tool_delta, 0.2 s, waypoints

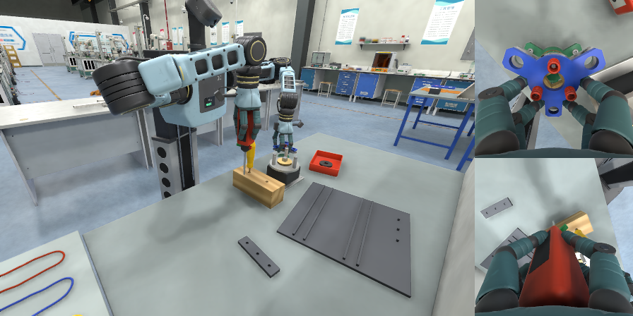R 30 220 608, 0 100 1, -25 -1 97, 16, tips 19 -15 129, 19 17 130, -19 19 131, -19 -17 130. L 213 403 924, -3 100 -1, 24 0 -97, 54, tips 19 35 131, 19 -36 131, -19 -17 131, -19 17 131. Base. Camera 476, 1 44 90, 100 -2 0

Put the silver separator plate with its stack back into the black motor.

R500500499500500500485t498526485i501458471m501457470r501542470 L488519438500500500485t500485497i500524495m500522490r500479491
